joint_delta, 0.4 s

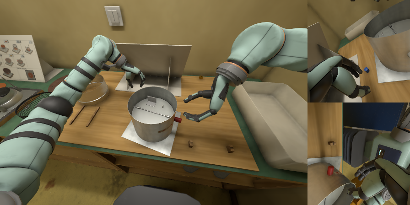R joints 111 70 -81 113 -52 82 3, 393 -55 202, 15 77 -63, -93 -10 -34, 30, tips 13 18 105, 18 61 106, 3 61 106. L joints 72 47 -27 76 131 -112 4, 578 167 119, -17 -6 -98, -29 96 -1, 33, tips 13 -17 104, 18 -62 105, 3 -62 105. Torso joints 181. Base. Head 8 36. Camera 187 13 446, 66 12 -75, 14 -99 -3

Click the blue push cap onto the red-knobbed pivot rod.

R500500500500500500500501t500500500i500500500m500500500 L516405504488418479285500t500499500i500500500m500500500 B500500500
